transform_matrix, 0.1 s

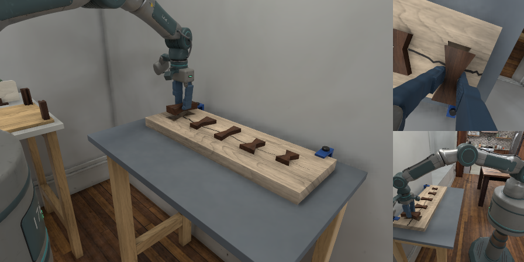R 648 434 69, 1 0 -100, -28 96 0, 28. Base. Camera 248 -459 405, 43 80 -41, 89 -46 2
matrix: -0.959 -0.282 0.012 0.648 -0.282 0.959 0.002 0.434 -0.012 -0.002 -1.000 0.069; gripper: 0.028
base: 0.000 0.000 0.000

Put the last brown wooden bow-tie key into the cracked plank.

matrix: -0.959 -0.284 0.014 0.648 -0.284 0.959 0.004 0.433 -0.014 0.000 -1.000 0.070; gripper: 0.000
